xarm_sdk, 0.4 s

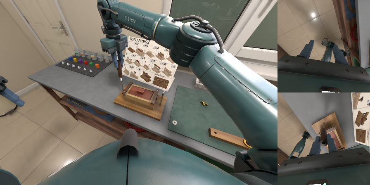R 544 61 243, 0 1 -100, 73 -68 -1, 21. L 328 429 218, -1 -1 -100, 42 -91 0, 60. Base. Camera 110 -6 479, 69 -6 -72, -8 -100 0
right.set_servo_cartesian([544.1, 61.3, 242.8, -179.5, -0.2, 46.8])
right.set_gripper_position(162)
left.set_servo_cartesian([328.4, 429.1, 218.1, 179.8, 0.4, 25.1])
left.set_gripper_position(460)
base.move(0.0, 0.0, 0.0)

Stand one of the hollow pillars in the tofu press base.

right.set_servo_cartesian([544.9, 61.5, 233.1, -179.6, -0.1, 46.8])
right.set_gripper_position(0)
left.set_servo_cartesian([328.3, 429.1, 218.1, 179.8, 0.4, 25.1])
base.move(-0.1, -0.2, 0.0)
